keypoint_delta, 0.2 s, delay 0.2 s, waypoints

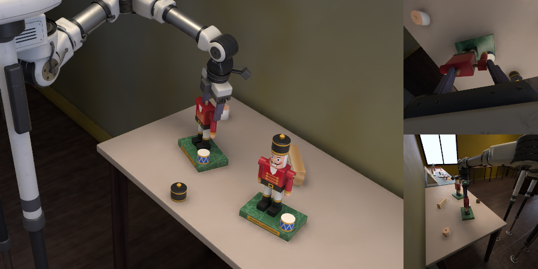R 81 895 1466, -8 98 18, 42 19 -89, 72. Base. Camera 1080, 3 56 83, 100 -6 0

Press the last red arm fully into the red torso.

R502506503499500494493500510 B500500500
